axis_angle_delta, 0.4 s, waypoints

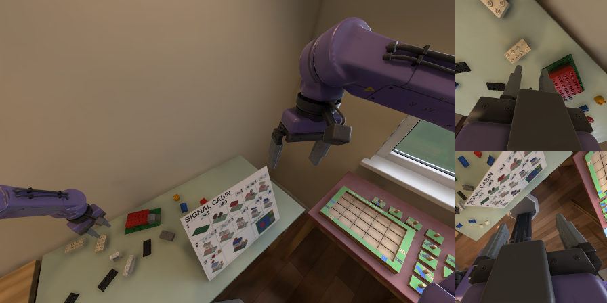R 376 -196 519, 0 0 -100, 0 -100 0, 94. L 466 495 97, 0 -1 -100, 83 -56 1, 36. Base. Camera 134 -10 770, 75 -8 -65, -11 -99 0

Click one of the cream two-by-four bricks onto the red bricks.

right position: 0.1 0.0 0.0; rotation: -0.97 0.05 -0.24 0.1
left position: -2.3 14.3 -4.6; rotation: 0.01 0.00 -1.00 33.2
